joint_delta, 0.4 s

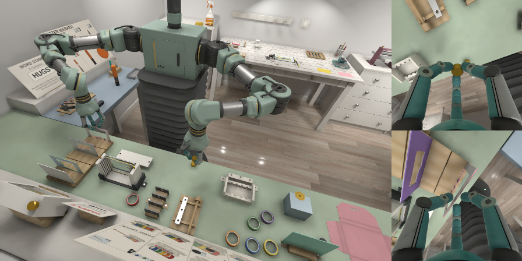R joints 88 58 -101 123 -127 95 37, 402 -271 114, -1 0 -100, -100 0 1, 18, tips 0 -16 146, 15 9 146, -15 8 147. L joints 84 52 -90 114 -129 106 -55, 449 254 144, 1 0 -100, 11 -99 0, 20, tips 0 19 146, 14 -9 146, -15 -10 145. Torso joints 417. Base. Camera 911 360 742, -71 -17 -68, -29 95 6

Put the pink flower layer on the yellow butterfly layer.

R489499497500491492506486t500507500i494497500m507497500 L500500500500500500500485t501490496i491506496m510507495 B500500500
